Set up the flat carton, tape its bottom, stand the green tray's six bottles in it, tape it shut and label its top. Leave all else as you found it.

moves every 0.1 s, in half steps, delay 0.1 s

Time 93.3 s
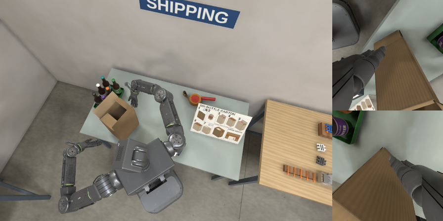C566 R427839410443531424519595525024t547587563i523620581m504626589r485622582l467603571e499769391 L374828346551501586482402512025t546413563i522379580m503371586r485378582l466397572e366802237

L491524375481520547500e476358427
L507520395482520541500e477356449
L516514419485518533500e488394465
L519510437488514523500e506452471
L519506453490510517500
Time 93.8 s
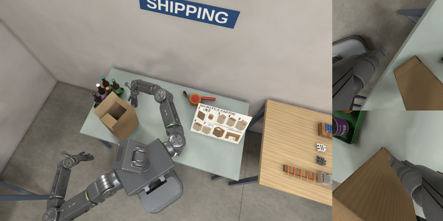C566 R427839410443531424519595525024t547587563i523620581m504626589r485622582l467603571e499770391 L370833325555522580508402521025t546413563i522379581m503371586r485378582l466397572e363777223

L512502468494506510500
hold
hold
hold
hold
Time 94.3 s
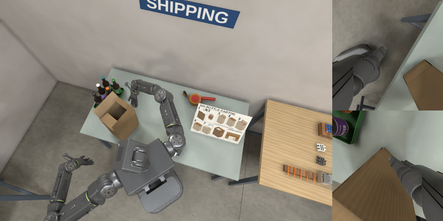C566 R427839410443531424519595525024t547587563i523620581m504626589r485622582l467603571e499769391 L372834318557531576519405525025t546413563i522379581m503371586r485378582l466397572e365777218

hold
hold
hold
L505498499
L505498499
hold
L504498498
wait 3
B499502494
B497505482
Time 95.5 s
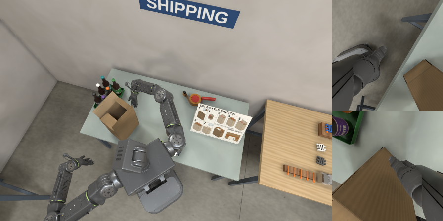C566 R427839410443531424519595525024t547587563i523620581m504626589r485622582l467603571e499769391 L373834318557531576519405525025t546413563i522379581m503371586r485378582l466397572e365777218

B494509468
B491513455
B489516443
B488519434
B488521427
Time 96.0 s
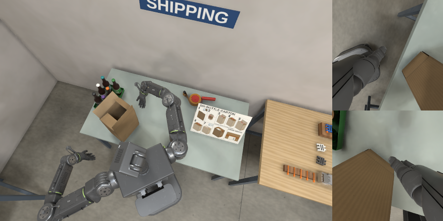C566 R444839411432531433522595522024t547587563i523620581m504626589r485622582l467603571e511769383 L377834327568531567522405522025t546413563i522379581m503371586r485378582l466397572e357777227

L501498498 B487523422
B486523421
B486523422
B487522426
B488520433
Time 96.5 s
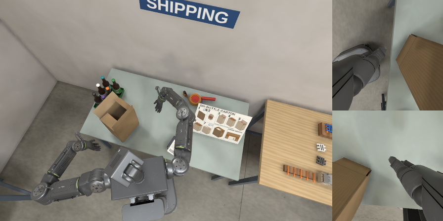C566 R473839405418531452527595516024t547587563i523620581m504626589r485622582l467603571e532770360 L387834340582531548527405516025t546413563i522379581m503371586r485378582l466397572e342777252

B490516443
B492513454
B494509466
B496506481
hold
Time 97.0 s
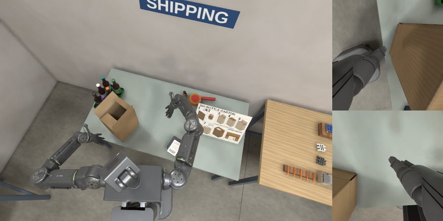C566 R493839396410531469530595510024t547587563i523620581m504626589r485622582l467603571e543770340 L397834349590531531529405510025t546413563i522379581m503371586r485378582l466397572e336777271

hold
hold
hold
hold
hold
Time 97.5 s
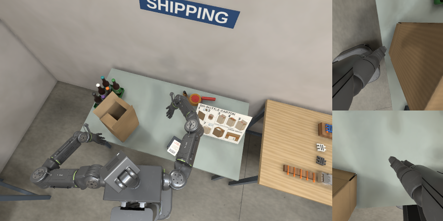C566 R494839396410531470530595510024t547587563i523620581m504626589r485622582l467603571e543770339 L397834349590531530529405510025t546413563i522379581m503371586r485378582l466397572e335777272

Lt503501500
Lt519515506i499503503m500502502r500501500
Lt525542520i497506506m500507504r501502502l501500499
Lt510571532i496508507m500512505r503504503l504499499
Lt474587528i497508505m500512502r504508505l506498498
Lt446579509i498505503m500510501r503506503l506498498
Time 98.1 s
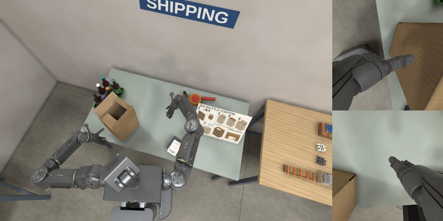C566 R494839396410531469530595510024t547587563i523620581m504626589r485622582l467603571e543770339 L397834349590531530529405510068t569464589i519387588m503382591r487382585l469396571e335777271

Lt451550495
Lt473525490m500503500r500503501
Lt490510494
Lt496504496
hold
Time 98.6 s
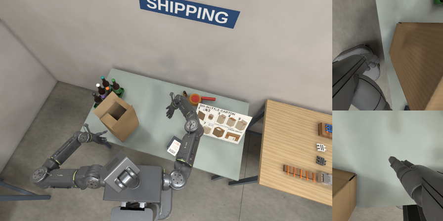C566 R494839396410531469530595510024t547587563i523620581m504626589r485622582l467603571e543769339 L397834349590531530529405510081t515530591i518390590m503390591r489389588l474395570e335777271

R501496494503498499500 L498492496503502499500t497500499
R497492489508492498500 L490478497510504499500t500500499
R495486481516484496500 L478454494523510497500l500500501
R493480473525474494500 L461424491538516495500t501500500
R493476465528468491500 L448402490550522495500l500499500
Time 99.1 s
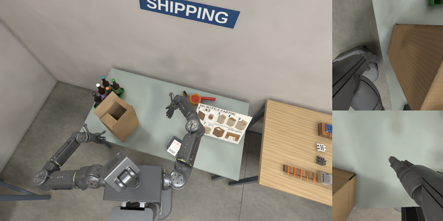C566 R494838394412534467530594516024t547587563i523620581m504626589r485622582l467603571e545768339 L395830349591529529529404503081t513531589i518390590m503390591r489389588l474395570e336780268

R493474461530462492500 L443392489559526496500
R493476461530460492500 L447394491562528498500
R495478462529456494500e527478486 L454398495566528500500
R496478465528456496500 L461404500564528501500
R496478467527454498500 L468410502564528506500
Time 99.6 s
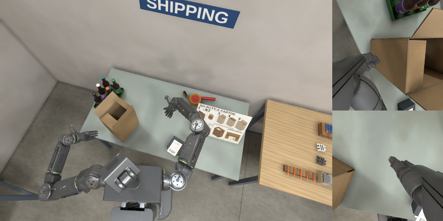C566 R493834387424546454528587541024t547587563i523620581m504626589r485622582l467603571e550760336 L386811348596517522524410464081t513531589i517390590m503390591r489389588l474396571e342792254

R496480467527454498500 L476416504565528509500e513526501
R497482466525454497500 L481424508565528511500
R496482467525454497500 L487430511563528515500
R495484469525454497500 L493436512562526517500
R495484469525454497500 L500442516560526520500
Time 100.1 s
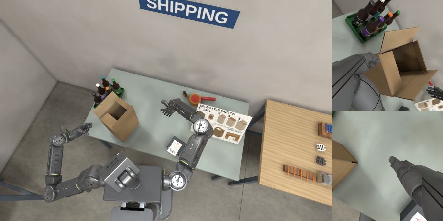C566 R492831381439555443515578560024t547587563i523620581m504626589r485622582l467603571e554757334 L381797349598517512520432430081t513531589i517390590m503390591r489389588l474396571e345797254

R492484470525454497500 L506450518561526523500
R491484469525454497500 L511456521560526524500
R488484469525454497500 L517462522559526526500
R485484470526454495500e499478497 L521466524558526528500
R481484470526456495500e497474498 L526472527556528531500
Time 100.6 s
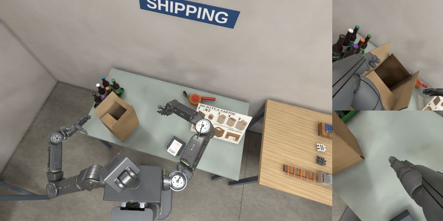C566 R491829376458567438496567574024t547587563i523620581m504626589r485622582l467603571e556753333 L382789353596528503513467406081t513531589i517390590m503390591r489389588l474396571e345801260

R478484470528456496500e498472496 L528478531554528535500
R474482470530458497500 L533484534551528535500
R472482469532458498500 L536490538549528539500
R467480469533460496500 L542496539548530541500
R463478468534460497500 L544502543544530543500
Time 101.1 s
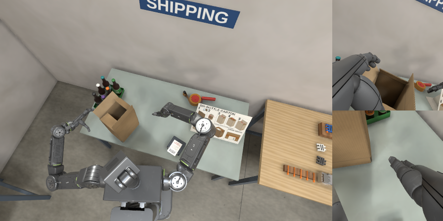C566 R487826370480580444473550582024t547587563i523620581m504626589r485622582l467603571e556748332 L387785360586551499495506400081t513531589i517390590m503390591r489389588l474396571e344800269

R459476468536462498500 L548506545542530546500e478448559
R454476468536462498500 L549512550538530549500
R451476466538464499500 L552516553535530551500
R448476466537464501500e485478502 L550522556531530554500
R446474465538466502500e487486502 L549526558527528556500e505462592
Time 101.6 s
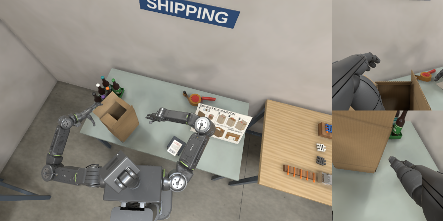C566 R479822365493592462453531583024t547587563i523620581m504626589r485622582l467603571e553741332 L396788369566575499469526409081t513531589i517390590m503390591r489389588l474396571e340790281

R443472466538466502500 L549530562522526560500
R442472465538468502500 L550532565516522563500
R439470466539468505500 L549534569512518566500
R437470465539468505500 L550536572506512567500e556492620
R438472467536470506500 L546532567503506565500e553476609
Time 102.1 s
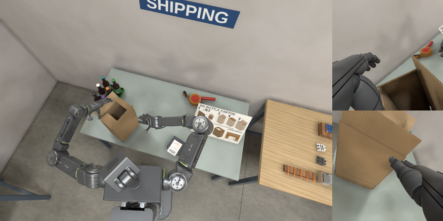C566 R469818361498599483437512577024t547587563i523620581m504626589r485622582l467603571e550738332 L402795381536593500447520418081t513531589i517390590m503390591r489389588l474396571e344787300

R448476471532474505500 L538526558501502557500e545462592
R460480478525480506500 L526518542502498543500e534468567
L513510524502498527500
R487492490
hold
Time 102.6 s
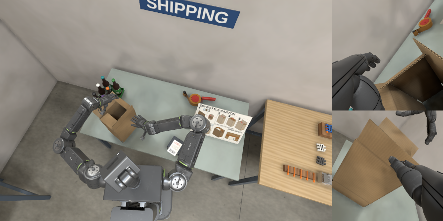C566 R459814357496600503425496566024t547587563i523620581m504626589r485622582l467603571e546738334 L407800391503600500441501420081t513531589i517390590m503390591r489389588l474396571e352783316

hold
R502500497
L504498498
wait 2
R505500499 L504500498
L504500498
hold
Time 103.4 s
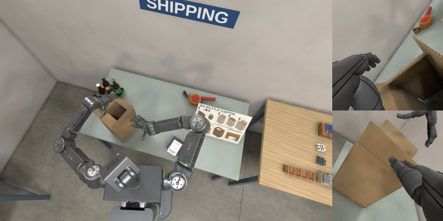C566 R458813356496600503425495566024t547587563i523620581m504626589r485622582l467603571e546739334 L408800392500600500441500419081t513531589i517390590m503390591r489389588l474396571e352782317

R504500498
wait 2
Le499492502
L504498498e491472499
Le485452498
Le481440496
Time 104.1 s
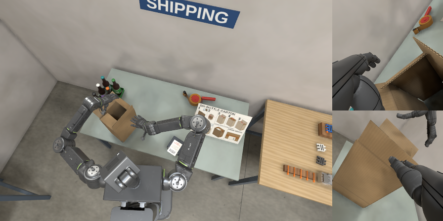C566 R459814356496600503425495566024t547587563i523620581m504626589r485622582l467603571e547739334 L408801392500600500441500419081t513531589i517390590m503390591r489389588l474396571e352781317

Le485438498
Le486438496
Le489444496
L499498497
hold
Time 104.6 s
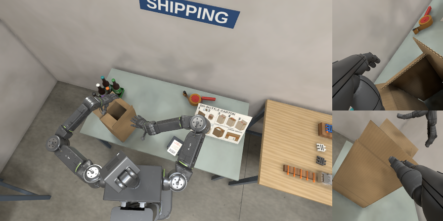C566 R459814356496600503425495566024t547587563i523620581m504626589r485622582l467603571e547739334 L408801392500600500441500420081t513531589i517390590m503390591r489389588l474396571e348770316

hold
hold
hold
R500500500 L501514498
R498500503500502500500 L501532498
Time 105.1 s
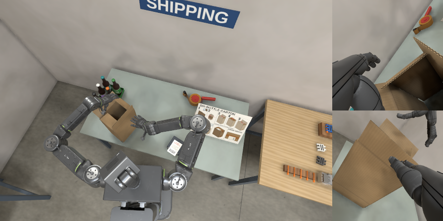C566 R459814356496600503425495566024t547587563i523620581m504626589r485622582l467603571e547739334 L408801392500600500441500419081t513531589i517390590m503390591r489389588l474396571e348767316

L501562503
L500582504
L499592502
L498592496500502500500
L495586492e500522496
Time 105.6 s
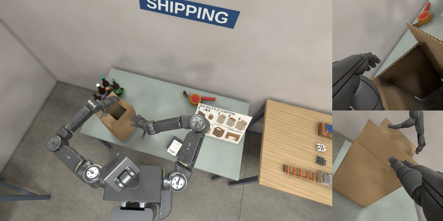C566 R458814357496600503425495566024t547587563i523620581m504626589r485622582l467603571e546739335 L407813393500600500441500419081t513531589i517390590m503390591r489389588l474396571e348771315

L496578491
L495566490499500502500
L496554491496500502500
L498542492495500504500
L499530495495500504500
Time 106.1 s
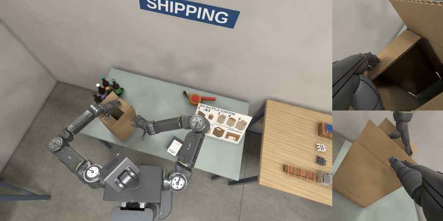C566 R458814357496600503425495566024t547587563i523620581m504626589r485622582l467603571e546739335 L406826392500600500440500420081t513531589i517390589m503388590r489389588l474396571e348775314

L500522496
Lm500504504
Lm500505504
Li501501501m500505504
Lm500505504
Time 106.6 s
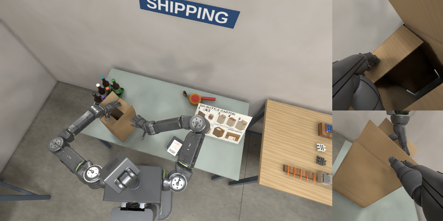C566 R458814357496600503425495566024t547587563i523620581m504626589r485622582l467603571e546739335 L406829391499600499440499420081t513532588i517390589m503387589r489389588l474396571e348776314

Lm500506504
hold
Li499500500m500506505
R500498500 Lt499499501m501507505l500499499
hold
R499498502 Lm501508504
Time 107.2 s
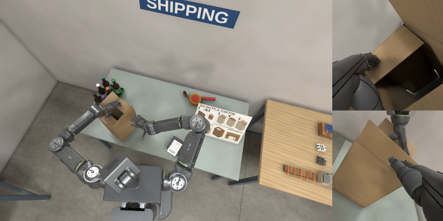C566 R458814357496600503425495566024t547587563i523620581m504626589r485622582l467603571e546739335 L406829391499600499440499420081t513532588i518390590m503387590r489389588l474395570e348776314

hold
hold
hold
R491502507
R479504515
